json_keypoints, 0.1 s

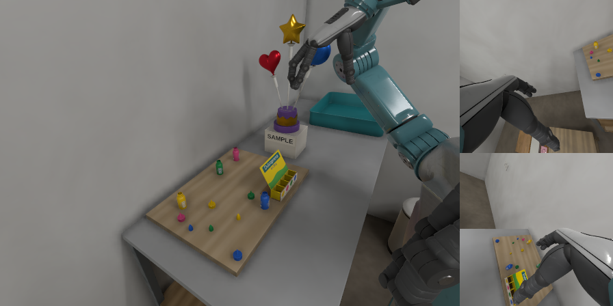R 401 -235 418, 0 0 -100, 100 0 0, 96, tips 15 -12 123, 21 106 124, 4 106 125. L 438 194 406, 0 0 -100, -100 0 0, 96, tips 15 12 123, 21 -106 124, 4 -106 125. Base. Camera 592 273 555, 4 -86 -51, -100 0 -7
{"right": {"points": [401.7, -234.4, 538.4, 343.3, -234.5, 418.6, 459.3, -234.5, 418.1], "thumb": [15.0, -12.0, 123.1], "index": [21.2, 105.6, 124.3], "middle": [4.0, 106.3, 125.3]}, "left": {"points": [438.7, 193.9, 526.3, 380.3, 193.5, 406.4, 496.3, 193.7, 406.1], "thumb": [15.2, 12.0, 123.1], "index": [21.2, -105.7, 124.2], "middle": [4.1, -106.2, 125.3]}, "base": [0.0, 0.0, 0.000]}

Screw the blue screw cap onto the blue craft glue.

{"right": {"points": [399.2, -235.6, 539.1, 341.1, -235.5, 419.1, 457.1, -235.6, 419.0]}, "left": {"points": [436.4, 192.6, 527.4, 378.3, 192.4, 407.4, 494.3, 192.6, 407.4]}, "base": [26.7, 17.9, 0.054]}
